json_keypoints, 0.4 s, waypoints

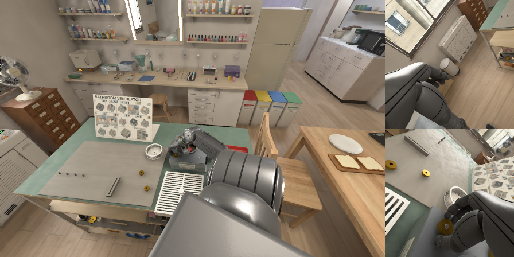R 409 -480 104, 0 0 -100, 98 19 0, 32, tips 14 17 105, 19 62 106, 3 60 105, -8 34 50, -18 33 45. L 384 415 421, 0 0 -100, -100 0 0, 81, tips 13 10 103, 18 -89 104, 3 -90 105, -11 -90 102, -24 -88 86. Base. Head -62 42. Camera 90 -74 757, 34 -66 -67, -89 -46 0
{"right": {"points": [409.1, -480.4, 223.9, 383.5, -485.2, 103.9, 434.6, -475.2, 103.9], "thumb": [14.5, 16.6, 104.6], "index": [18.9, 62.2, 105.7], "middle": [3.0, 60.3, 105.1], "ring": [-7.5, 33.8, 50.4], "little": [-18.2, 33.3, 45.2]}, "left": {"points": [383.9, 414.8, 540.7, 333.4, 414.8, 420.7, 434.0, 414.7, 420.6], "thumb": [12.6, 10.4, 103.3], "index": [17.7, -89.0, 104.2], "middle": [3.3, -89.5, 105.2], "ring": [-10.6, -90.1, 102.1], "little": [-23.7, -87.9, 85.7]}, "base": [0.0, 0.0, 0.000], "head": [-1.089, 0.732]}

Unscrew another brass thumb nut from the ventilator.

{"right": {"points": [408.2, -474.5, 224.4, 382.0, -479.4, 104.4, 434.3, -469.1, 104.4], "thumb": [13.3, 16.2, 104.6], "index": [20.0, 62.7, 105.7], "middle": [4.6, 61.8, 105.1], "ring": [-8.3, 33.7, 54.6], "little": [-18.2, 33.3, 48.2]}, "base": [0.0, -0.1, 0.000], "head": [-1.087, 0.732]}
